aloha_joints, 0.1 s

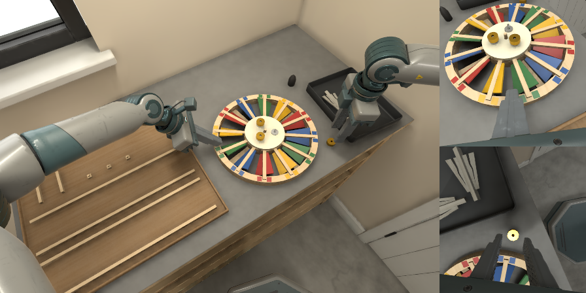R joints 93 55 -94 113 -89 88 -11, 551 -299 927, 0 0 -100, -94 34 0, 40. L joints 98 33 -116 93 129 -41 124, 639 43 904, -3 -62 -79, -100 5 0, 0. Torso joints 674. Base. Camera 248 128 1549, 49 -12 -86, -28 -96 -3
[1.714, 0.578, -2.017, 1.618, 2.254, -0.716, 2.168, 0.00, 1.621, 0.953, -1.643, 1.980, -1.559, 1.528, -0.200, 0.31, 0.674, 0.000, 0.000, 0.000]

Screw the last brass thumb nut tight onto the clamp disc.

[1.710, 0.574, -2.019, 1.616, 2.253, -0.716, 2.169, 0.00, 1.620, 0.951, -1.645, 1.978, -1.561, 1.529, -0.199, 0.31, 0.673, 0.000, 0.000, 0.000]
